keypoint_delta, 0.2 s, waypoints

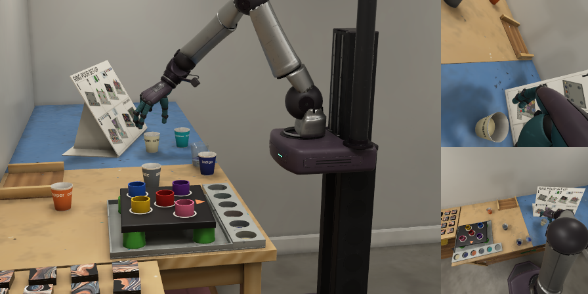R -226 457 2055, -16 97 20, -76 0 -65, 86, tips 15 -4 125, 24 98 126, 6 98 125, -10 40 66, -21 39 60. Base. Camera 1399, 0 25 97, 100 -1 0

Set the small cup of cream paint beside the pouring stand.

R500500501504501503497501497t501500499i500501500m500500500r500500499l500500500 B500500500
